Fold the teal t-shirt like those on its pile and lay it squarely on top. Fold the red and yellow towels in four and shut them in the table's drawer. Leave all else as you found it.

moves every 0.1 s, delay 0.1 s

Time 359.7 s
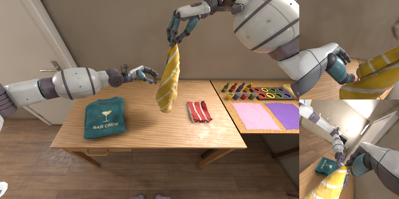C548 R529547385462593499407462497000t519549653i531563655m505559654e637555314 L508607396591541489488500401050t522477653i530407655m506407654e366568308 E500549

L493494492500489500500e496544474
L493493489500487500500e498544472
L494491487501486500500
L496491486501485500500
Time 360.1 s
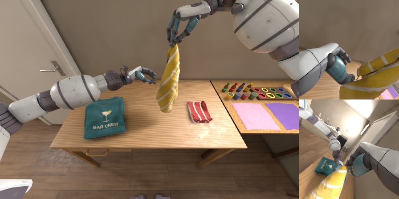C548 R529547385462593499407462497000t519549653i531563655m505559654e637555314 L506606394591541500500499400050t522477653i530407655m506406654e364585298 E500549

L498492486500485499500
L499490487500485499500
L501490487500486500500
L503490488500486500500
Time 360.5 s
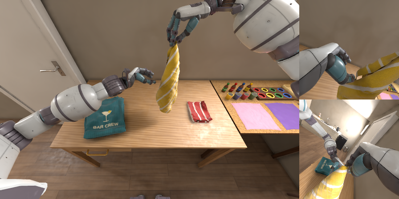C548 R529547385462593499407462497000t519549653i531563655m505559654e637555314 L503601389589541521523500403050t522477653i530407655m506406654e367600290 E500549

L504491489500487500500e518523498
L505492490500487500500e519520502
L506492491500488500500
L507492492500489500500
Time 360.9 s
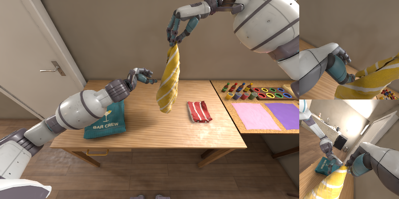C548 R529547385462593499407462497000t519549653i531563655m505559654e637555314 L504597385583541538542500409050t522477653i530407655m506406654e373610288 E500549

L507492492500491501500
L506493493500492501500
L506493494500492500500
L505495496500494500500
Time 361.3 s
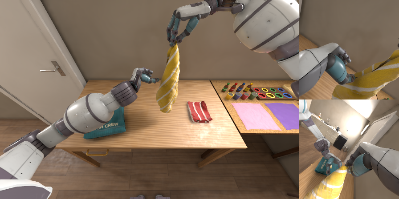C548 R529546385463593499407462497000t518549653i531563655m505559654e637555314 L505593382577541550554500416050t522477653i530407655m506406654e381616290 E500549

hold
hold
hold
hold
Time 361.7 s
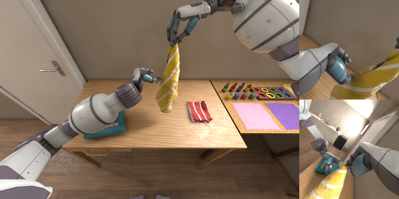C548 R529547385462593499407462497000t518549653i531563655m505559654e637555314 L506592382574541554559500419050t522477653i530407655m506406654e386618291 E500549

hold
R500500500503501499500 L498501500500501500500m500501500
R500500501507502499500 L495503500500502500500t500496500i500504500m500504500
R500499500510504498500 L491504499500503500500t500495500i500505500m500505500
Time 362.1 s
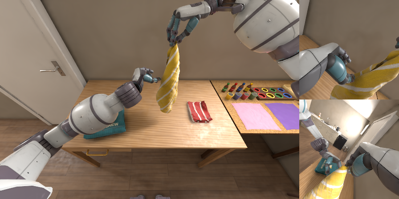C548 R529547385463593500407463497000t518549653i531563655m505559654e637555313 L506592382574541553558500419050t522477653i530407655m506407654e385618291 E500549

R499499500511505498500 L489504499500504501500t500500501i500501500m500501500e480489492
R499498500512505498500 L488505499500505501500t500494499i500504499m500502499
R499499501513505497500 L487506500499506500500t499500500i500501500m500501500
R500501501514506497500 L486508500499506500500t500498500m500501500
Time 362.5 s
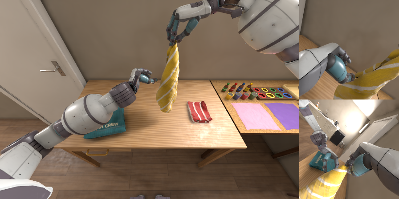C548 R529546386466593516406466497000t518550653i531563655m505559654e640554310 L502594382577541549554501416043t522474653i530410654m506410654e378615288 E500549

R500500501515507497500 L486506500500506500500t500493499i500504500m500503500
R499500501516507497500 L485506499500506501500t500499500i500501500m500501500
R499500501516507497500 L485507499500506501500t500501500i500499500
R499500501516507497500e512495487 L484507500499507500500e476480489
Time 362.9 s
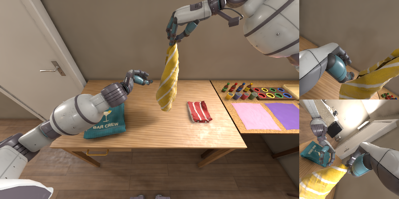C548 R529546388473588538404471499000t519550653i531563655m505559654e645553305 L497597381580542542546500411034t522468652i530414654m506413654e369610282 E500549

R499501502516507497500 L484508500499507500500m500499500e476479489
R499500502517507497500 L484506500500506501500e478479490
R499501502516506497500 L486507499500506501500
R499501501515506497500 L487506500500506500500
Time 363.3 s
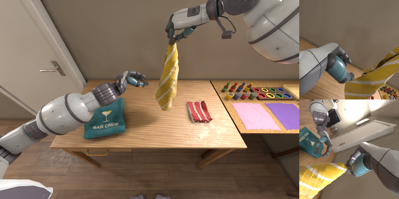C548 R529546389481578559403475503000t518550653i531563655m505559654e649552300 L491600380583543535538500408039t521472653i530412654m506412654e360602278 E500549

R499501501514506497500 L487506500500506500500
R499500501513505498500 L488505500499505501500
R499500502512505498500 L489504500499505501500
R499501502510504498500 L491504501500504500500
